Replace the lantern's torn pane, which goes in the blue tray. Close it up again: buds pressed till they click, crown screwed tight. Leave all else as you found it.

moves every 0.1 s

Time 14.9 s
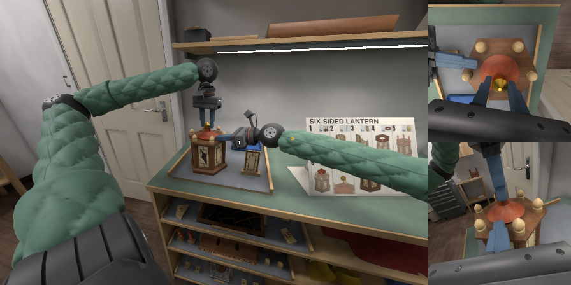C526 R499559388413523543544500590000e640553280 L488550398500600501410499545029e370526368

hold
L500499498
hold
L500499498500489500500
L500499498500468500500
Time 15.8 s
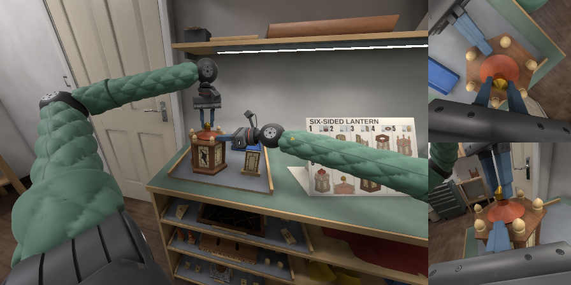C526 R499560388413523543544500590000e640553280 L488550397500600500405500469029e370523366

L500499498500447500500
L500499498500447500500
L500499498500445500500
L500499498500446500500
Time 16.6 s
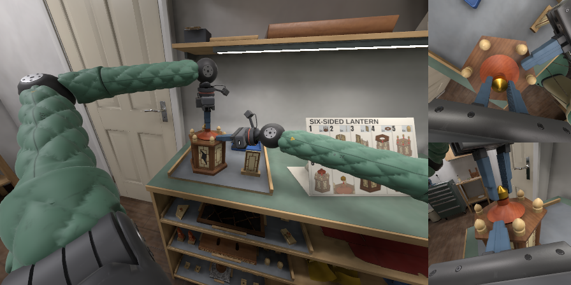C526 R499560388413523543544500590000e640553280 L488550398500600500528500404029e369510360

L500499498500446500500
L500499498500447501500
L500499499500447501500
L500499499500447500500
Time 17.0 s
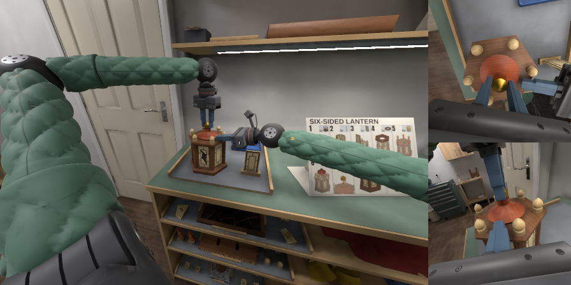C526 R499559388413523543544500590000e640553280 L489550398500600500587500451029e370498354

L500499499500447500500
L500499499500447501500
L500499499500446501500
L500499499500447500500e519459479
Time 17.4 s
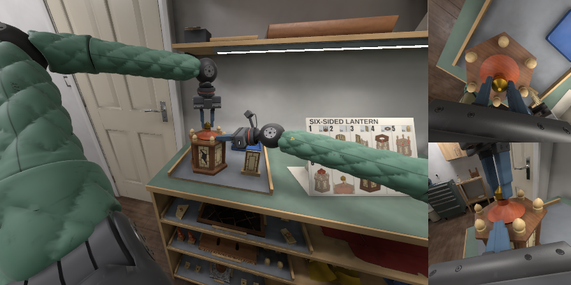C526 R499560388413523543544500590000e640553280 L489550398501600500596499526029e374483345

L500499499500447501500
L500499499500446501500
L500499499500446501500
L500499498500447501500e532459477
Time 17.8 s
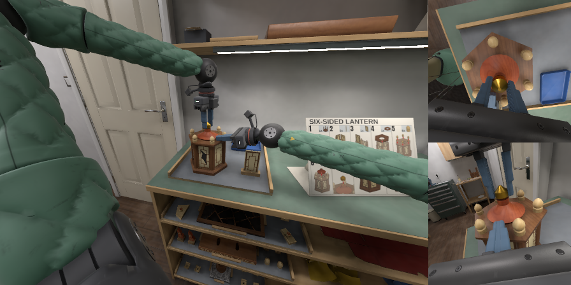C526 R499560388413523543544500590000e640553280 L489550398501600500551500586029e383466334

L499499498500448501500e530466481
L500499498500449501500e522478489
L499499498500458500500
L499499498500476500500
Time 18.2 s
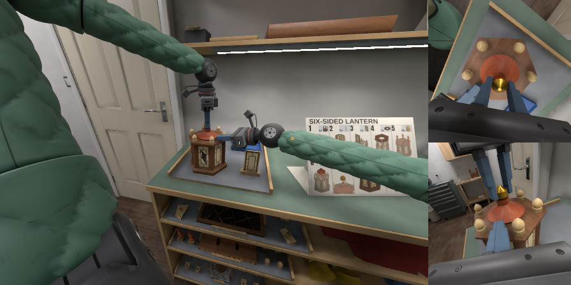C526 R499559388413523543544500590000e640553280 L488550398500600501483500599029e391454326

L500499498
hold
hold
L500499498499500500513
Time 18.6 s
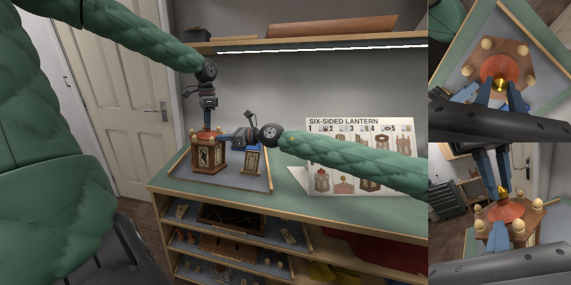C526 R498559388413523543544500590000e640553280 L488550398500600501477500597029e392453325

hold
hold
L500499499500501500500
L500498499500509500500
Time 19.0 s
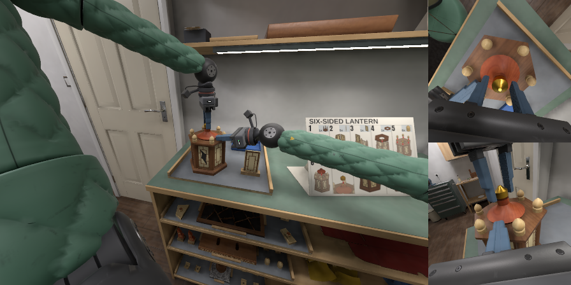C526 R498559388413523543544500590000e640553280 L488550398500600500477500597042e392453325

L500498499500528500500
L499499499500545500500
L499499499500552500500
L500499499500553500500e478541533
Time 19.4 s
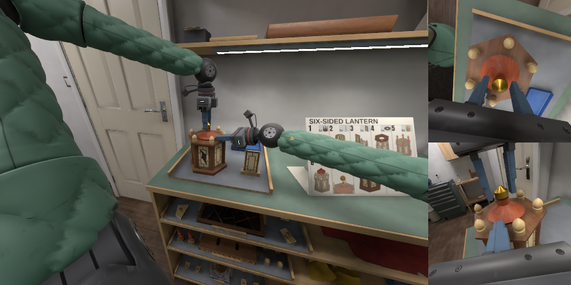C526 R498559388413523543544500590000e640553280 L488550398500600500531500595042e382466334

L501499498500553500500
L501499498500553500500
L500499498500554500500
L500498499500553500500
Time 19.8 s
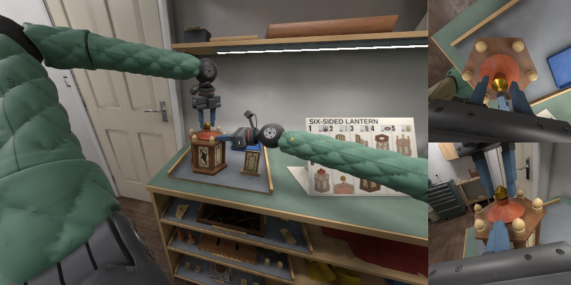C526 R499560388413523543544500590000e640553280 L488550398500600500588500547042e374483345

L500498499500554500500
L500499499500553500500e496534523
L500499499500552500500
L500499498500554500500
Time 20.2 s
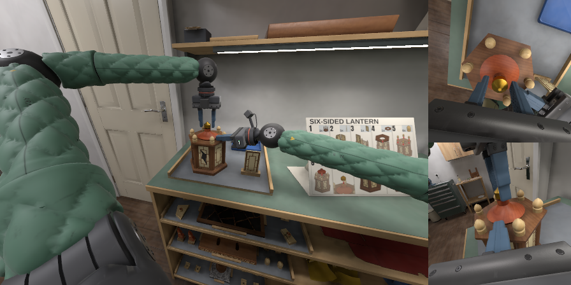C526 R499560388413523543544500590000e640553280 L489550397500600499596499472042e370498354

L500499499500554500500
L500499499500553500500
L500499499501553500500
L500499498501554500500
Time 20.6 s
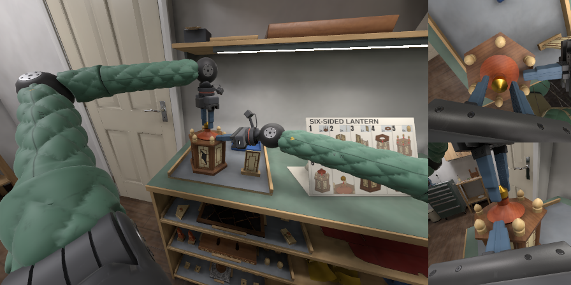C526 R499560388413523543544500590000e640553280 L489550397500600500549500413042e369511360

L500499498500553500500
L499499498500554501500
L500499499500554500500
L500498499500553500500
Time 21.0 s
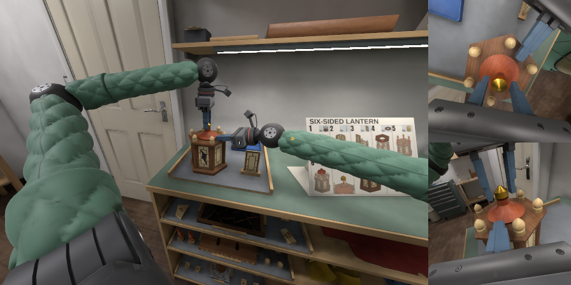C526 R499560388413523543544500590000e640553280 L488550397500600500475500403042e369518364

L500499499500553500500
L500498499500553500500
L500499499500553500500
L500499498501552500500
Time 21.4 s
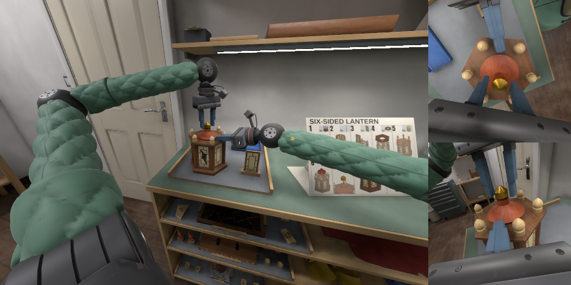C526 R499560388413523543544500590000e640553280 L488550398500600500415500448042e370523366

L500499498500554500500
L500498499500553500500
L500498499500554500500
L500499499500546500500
